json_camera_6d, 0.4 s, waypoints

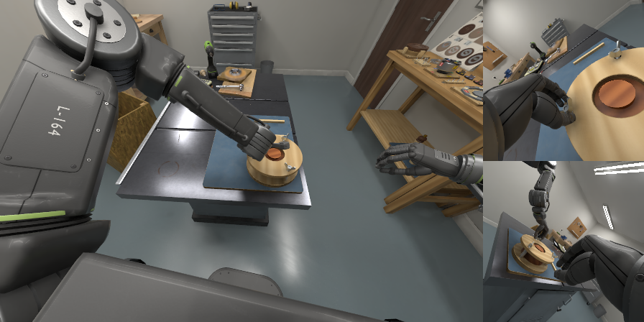R 367 16 417, -47 26 84, -66 -74 -14, 5, tips 13 31 104, 17 48 105, 3 49 105, -11 49 103, -23 51 92. L 37 -42 566, 4 49 87, 17 86 -49, 22, tips 14 -22 105, 18 -56 106, 3 -56 105, -10 -56 102, -24 -57 92. Base. Camera 516, 0 -63 -78
{"right": {"position": [0.367, 0.016, 0.417], "rotation": [-0.584, 0.625, -0.518, -0.661, -0.737, -0.143], "gripper": 0.005, "thumb": [0.013, 0.031, 0.104], "index": [0.017, 0.048, 0.105], "middle": [0.003, 0.049, 0.105], "ring": [-0.011, 0.049, 0.103], "little": [-0.023, 0.051, 0.092]}, "left": {"position": [0.037, -0.042, 0.566], "rotation": [0.985, -0.165, 0.048, 0.167, 0.857, -0.488], "gripper": 0.022, "thumb": [0.014, -0.022, 0.105], "index": [0.018, -0.056, 0.106], "middle": [0.003, -0.056, 0.105], "ring": [-0.010, -0.056, 0.102], "little": [-0.024, -0.057, 0.092]}, "base": [0.000, 0.000, 0.000]}

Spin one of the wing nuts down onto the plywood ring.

{"right": {"position": [0.334, 0.008, 0.433], "rotation": [-0.563, 0.639, -0.524, -0.692, -0.711, -0.124], "gripper": 0.005, "thumb": [0.013, 0.030, 0.104], "index": [0.017, 0.048, 0.105], "middle": [0.004, 0.049, 0.105], "ring": [-0.011, 0.049, 0.103], "little": [-0.023, 0.051, 0.092]}, "left": {"position": [0.037, -0.042, 0.566], "rotation": [0.985, -0.165, 0.048, 0.167, 0.857, -0.488], "gripper": 0.027, "thumb": [0.011, -0.018, 0.104], "index": [0.017, -0.058, 0.106], "middle": [0.003, -0.059, 0.105], "ring": [-0.010, -0.060, 0.102], "little": [-0.024, -0.061, 0.092]}, "base": [0.000, 0.000, 0.000]}
